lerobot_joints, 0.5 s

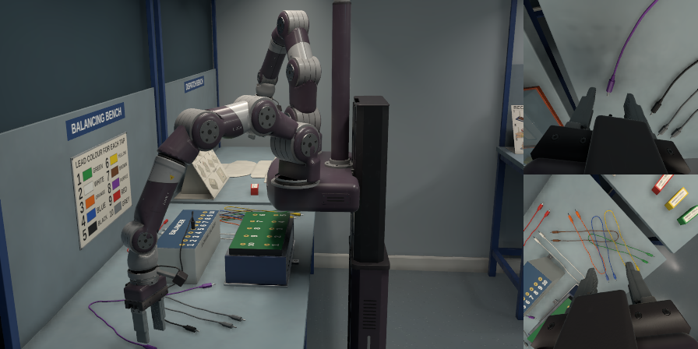R joints 60 -5 19 124 13 29 -35, 242 -450 331, 21 -14 -97, -57 -82 0, 50. L joints 46 58 25 67 -6 32 -60, 370 524 51, -6 2 -100, -33 -95 0, 50. Torso joints 849. Base. Camera -23 1633 696, 12 -96 -24, -99 -12 -2
{"right_j1.pos": 59.7, "right_j2.pos": -4.6, "right_j3.pos": 19.3, "right_j4.pos": 123.6, "right_j5.pos": 13.1, "right_j6.pos": 29.1, "right_j7.pos": -35.3, "right_grip.pos": 53, "left_j1.pos": 45.9, "left_j2.pos": 58.0, "left_j3.pos": 25.1, "left_j4.pos": 66.9, "left_j5.pos": -5.7, "left_j6.pos": 31.6, "left_j7.pos": -60.1, "left_grip.pos": 53, "t1.pos": 849.4, "forward.pos": 0.0, "left.pos": 0.0, "turn_left.pos": 0.0}

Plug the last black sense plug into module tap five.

{"right_j1.pos": 59.8, "right_j2.pos": -4.6, "right_j3.pos": 19.3, "right_j4.pos": 123.6, "right_j5.pos": 13.1, "right_j6.pos": 29.2, "right_j7.pos": -35.4, "right_grip.pos": 53, "left_j1.pos": 45.9, "left_j2.pos": 56.8, "left_j3.pos": 25.0, "left_j4.pos": 67.7, "left_j5.pos": -5.5, "left_j6.pos": 32.4, "left_j7.pos": -60.3, "left_grip.pos": 53, "t1.pos": 849.4, "forward.pos": 0.1, "left.pos": 0.2, "turn_left.pos": 0.0}
